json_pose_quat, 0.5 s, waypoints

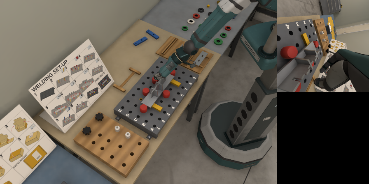R 61 682 976, 44 35 -82, -61 79 1, 9, tips 15 29 124, 15 64 125, 7 43 73. Base. Camera -792 1014 2050, 58 -15 -80, -25 -97 0
{"arm": {"position": [0.061, 0.682, 0.976], "rotation": [0.278, -0.308, 0.904, 0.100], "gripper": 0.009, "thumb": [0.015, 0.029, 0.124], "index": [0.015, 0.064, 0.125], "middle": [0.007, 0.043, 0.073]}, "base": [0.000, 0.000, 0.000]}

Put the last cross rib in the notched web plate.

{"arm": {"position": [0.063, 0.682, 0.976], "rotation": [0.279, -0.307, 0.904, 0.100], "index": [0.015, 0.063, 0.125], "middle": [0.006, 0.044, 0.074]}, "base": [0.000, 0.000, -0.035]}
